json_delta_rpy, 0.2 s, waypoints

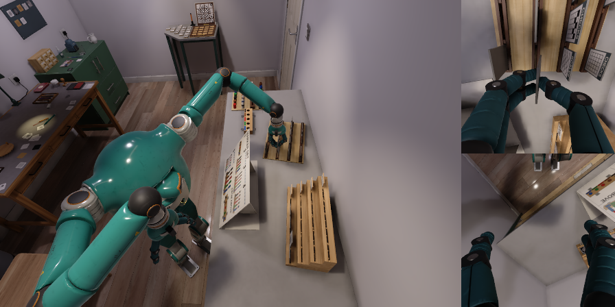R 352 -119 366, 0 0 -100, 0 100 0, 126, tips 0 -75 146, 12 74 147, -12 74 147. L 312 614 113, 10 4 -99, 91 40 11, 0, tips 0 7 144, 12 -7 146, -12 -7 146. Base. Camera 686 -172 1041, -45 48 -76, 79 61 -8

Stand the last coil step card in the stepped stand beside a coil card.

{"right": {"position": {"x": 0.4, "y": -0.1, "z": -0.3}}, "left": {"position": {"x": 61.1, "y": -64.9, "z": 30.4}, "rotation": {"roll": -0.4, "pitch": 0.5, "yaw": -0.3}, "thumb": {"thumb_x": 0.0, "thumb_y": -25.8, "thumb_z": -16.7}, "index": {"index_x": 0.0, "index_y": 21.4, "index_z": -11.4}, "middle": {"middle_x": 0.0, "middle_y": 21.2, "middle_z": -11.3}}, "base": {"forward": -0.1, "left": -0.1, "turn_left": 0.0}}
